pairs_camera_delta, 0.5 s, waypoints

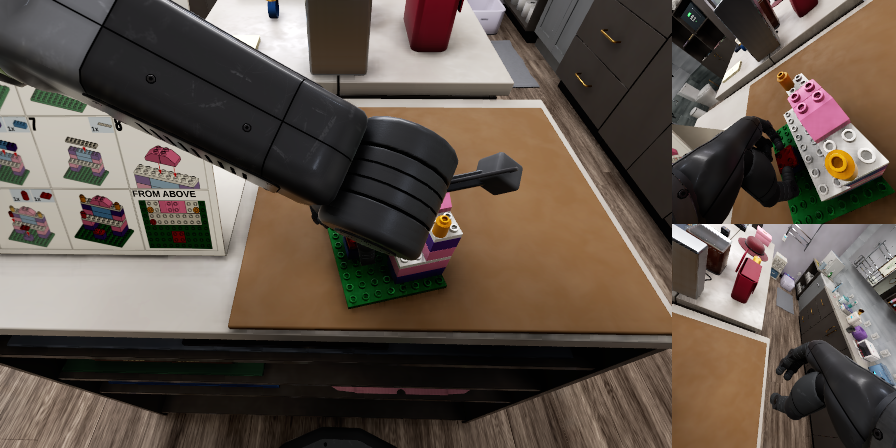R 299 -197 239, 1 60 80, 38 -74 55, 27, tips 15 25 125, 24 67 125, 6 68 126, -10 40 66, -22 39 59. L 26 18 424, 2 62 78, 23 76 -61, 16, tips 18 -25 107, 18 -67 108, 6 -45 63, -10 -43 56, -22 -42 51. Base. Head 2 42. Camera 388, -1 -60 -80

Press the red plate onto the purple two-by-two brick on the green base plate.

R: position x=+0 y=+1 z=-1 grip=+1 thumb thumb_x=+0 thumb_y=-1 thumb_z=+0 index index_x=+0 index_y=+0 index_z=+0 middle middle_x=+0 middle_y=+0 middle_z=+0 ring ring_x=+0 ring_y=+0 ring_z=+0 little little_x=+0 little_y=+0 little_z=-1 | L: position x=+0 y=+10 z=+10 rotation rx=+0.0 ry=-0.1 rz=+0.0 grip=-15 thumb thumb_x=+1 thumb_y=-17 thumb_z=-7 index index_x=+2 index_y=+16 index_z=-8 middle middle_x=+0 middle_y=+0 middle_z=+0 ring ring_x=+0 ring_y=+0 ring_z=+0 little little_x=+0 little_y=+0 little_z=+0 | base forward=+0 left=+0 turn_left=+0.0 | head pan=+0.1 tilt=+0.0
